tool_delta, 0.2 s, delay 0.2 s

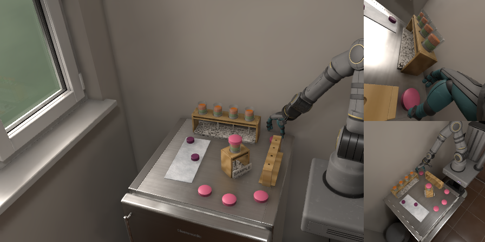R 327 854 1162, 0 100 0, -48 0 88, 61, tips 12 2 105, 18 76 105, 3 76 105. Base. Camera 906, -5 55 83, 100 8 0

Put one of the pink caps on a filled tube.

R500500504500500500500i500500500m500500500 B500500500
